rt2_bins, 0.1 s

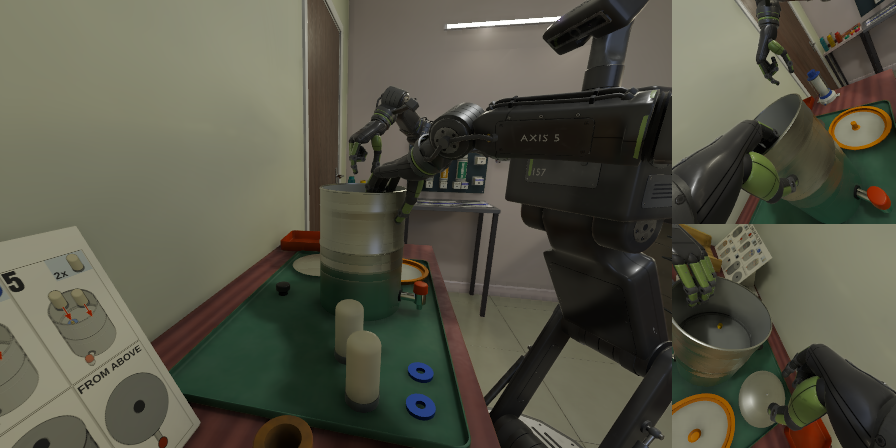R 441 -304 317, 0 0 -100, 98 18 0, 27, tips 15 18 124, 15 76 125, 7 44 74, -10 40 66, -21 39 59. L 481 -43 246, 6 -34 -94, -15 93 -34, 30, tips 15 -24 124, 21 -69 125, 4 -69 125, -13 -70 122, -28 -72 109. Base. Camera 766 503 359, -28 -93 -23, -96 28 1

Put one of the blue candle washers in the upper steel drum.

0 128 128 128 128 128 128 184 128 128 128 128 128 128 128 128 128 128 128 128 128 128 128 128 128 130 128 128 128 174 128 128 128 128 128 128 128 128 128 128 128 128 128 128 128 128 128 128
